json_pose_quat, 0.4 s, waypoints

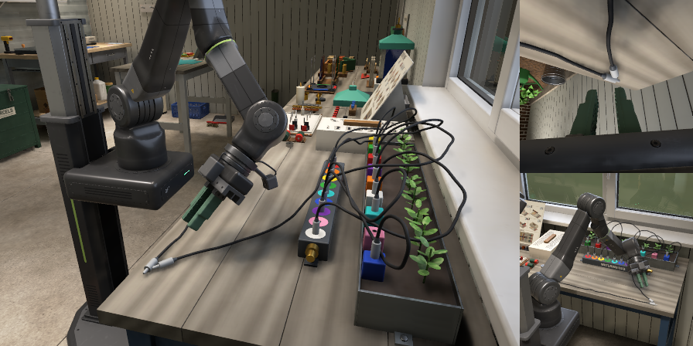R 401 -393 922, -50 -49 -71, 71 -71 -1, 19. Base. Camera 678 -957 1278, -24 89 -39, 97 25 -1
{"arm": {"position": [0.401, -0.393, 0.922], "rotation": [0.142, 0.854, 0.354, -0.354], "gripper": 0.019}, "base": [0.000, 0.000, 0.000]}

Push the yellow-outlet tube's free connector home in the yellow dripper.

{"arm": {"position": [0.399, -0.394, 0.917], "rotation": [0.144, 0.855, 0.354, -0.352]}}
